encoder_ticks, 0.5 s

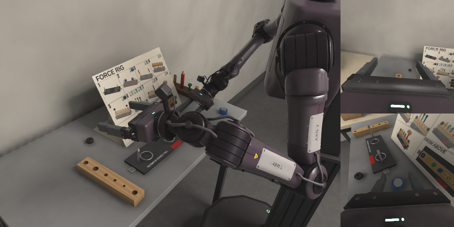R joints 39 59 -91 115 2 -14 -129, 418 -53 55, 49 65 -58, 80 -60 0, 62. L joints -18 13 54 130 -61 -12 -136, 462 409 317, 98 -12 -18, -13 -99 -2, 110. Torso joints 783. Base. Camera 165 864 684, 28 -78 -55, -93 -37 5
2491,2723,1014,3351,2072,1884,576,62,1847,2195,2667,3526,1356,1912,501,110,783,0,0,2048

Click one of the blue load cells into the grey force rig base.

2469,2697,1005,3302,2098,1907,556,62,1847,2195,2667,3526,1356,1911,501,110,783,0,0,2048
